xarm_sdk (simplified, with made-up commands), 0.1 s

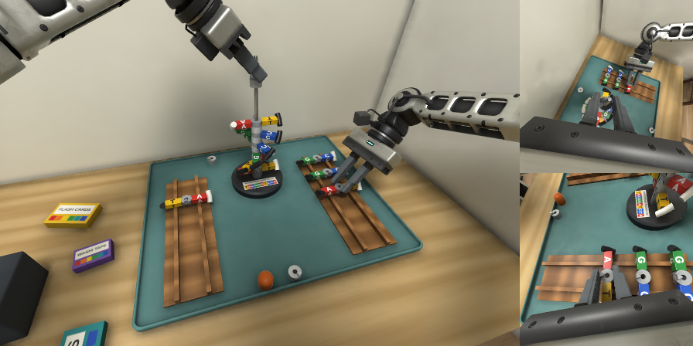R 467 -285 46, -17 62 -77, 96 27 1, 23. L 562 -104 280, 14 -63 -77, -98 -21 0, 22. Base. Head -12 42. Camera 122 -18 428, 73 -16 -66, -21 -98 0
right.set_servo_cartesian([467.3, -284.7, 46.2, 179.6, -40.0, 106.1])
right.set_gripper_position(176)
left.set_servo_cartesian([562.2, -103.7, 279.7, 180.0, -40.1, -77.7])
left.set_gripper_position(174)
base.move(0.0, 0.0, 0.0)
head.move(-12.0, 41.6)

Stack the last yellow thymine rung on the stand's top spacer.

right.set_servo_cartesian([467.3, -284.7, 60.2, 179.6, -40.0, 106.2])
right.set_gripper_position(0)
left.set_servo_cartesian([562.2, -103.7, 243.7, 180.0, -40.1, -77.6])
left.set_gripper_position(0)
